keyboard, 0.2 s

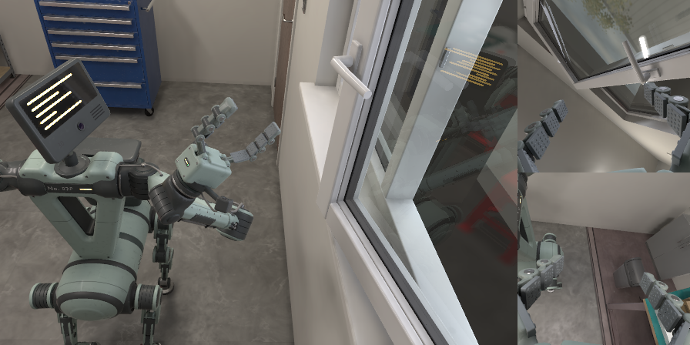R -816 613 657, 67 64 -38, -31 -22 -92, 116. L 18 343 545, 66 -74 15, 60 63 49, 116. Camera 1811, 4 65 76, 100 -6 0

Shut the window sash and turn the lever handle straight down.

L> d23 f1 s3 k6 e3 j5
